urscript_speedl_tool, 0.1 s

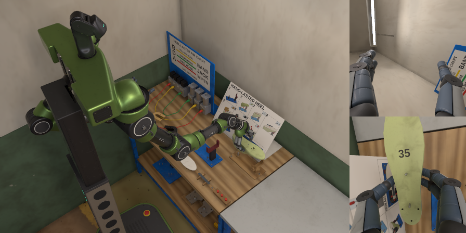R 298 1548 1255, 25 95 -17, -79 10 -61, 47, tips 0 -31 145, 12 34 147, -12 32 147. L -239 1216 1405, 67 -63 40, 54 78 32, 126, tips 0 75 146, 12 -74 147, -12 -74 147. Base. Camera 2506, -4 72 69, 100 6 0

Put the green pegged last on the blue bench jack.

speedl(in_tool([-0.219, 0.033, -0.121, 0.00, 0.00, 0.00]), a=5) # right
rq_move(189) # right
set_thumb([0.000, 0.000, 0.000]) # right
set_index([0.000, 0.000, 0.000]) # right
set_middle([0.000, 0.000, 0.000]) # right
speedl(in_tool([0.000, 0.000, 0.000, 0.00, 0.00, 0.00]), a=5) # left
rq_move(0) # left
set_thumb([0.000, 0.000, 0.000]) # left
set_index([0.000, 0.000, 0.000]) # left
set_middle([0.000, 0.000, 0.000]) # left
set_base([0.000, 0.000, 0.00])
